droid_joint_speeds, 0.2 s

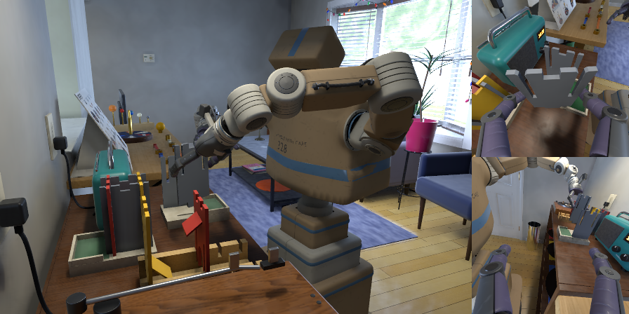R joints 5 68 18 140 -43 29 161, 315 -176 124, 22 95 -23, 97 -19 16, 126, tips 0 -74 146, 0 74 147. L joints 135 35 -131 80 -14 50 -173, 540 146 156, 17 -75 -64, -97 -24 1, 84, tips 0 54 146, 0 -47 147. Torso joints 298. Base. Camera 826 830 372, -49 -83 -25, -86 51 0

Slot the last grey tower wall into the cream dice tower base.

[-0.01, 0.00, 0.00, 0.00, 0.00, 0.00, 0.00, 0.00, 0.000, 0.000, 0.000, 0.000, 0.000, 0.000, -0.48, -0.64, -0.21, -0.99, 0.87, 0.91, -0.02, 0.45, 0.000, 0.000, 0.000, 0.000, 0.000, 0.000, 0.001, 0.000, 0.000, 0.00]
